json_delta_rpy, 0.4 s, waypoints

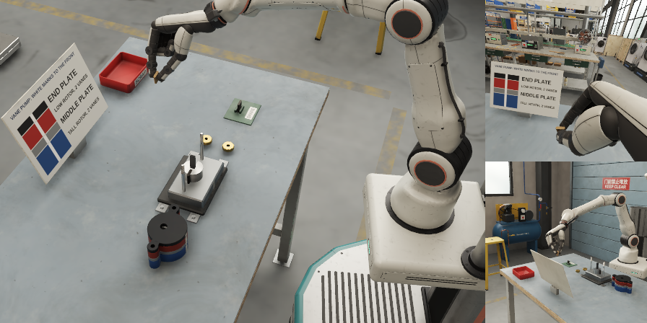R 740 -199 162, 31 41 -86, 90 -42 12, 0, tips 21 55 176, 24 78 178, 9 64 89, -15 61 80, -31 60 72. Base. Camera 479 975 1097, 2 -69 -72, -100 -7 4

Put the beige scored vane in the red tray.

{"arm": {"position": {"x": 59.5, "y": -83.3, "z": -1.6}, "rotation": {"roll": -8.2, "pitch": -1.5, "yaw": -2.5}, "thumb": {"thumb_x": 0.8, "thumb_y": 9.1, "thumb_z": -2.8}, "index": {"index_x": 1.2, "index_y": -8.3, "index_z": -2.9}, "middle": {"middle_x": 0.0, "middle_y": 0.0, "middle_z": -0.2}, "ring": {"ring_x": 0.1, "ring_y": -0.2, "ring_z": 0.1}, "little": {"little_x": 0.6, "little_y": -0.1, "little_z": 0.0}}, "base": {"forward": 0.2, "left": 0.0, "turn_left": 0.0}}
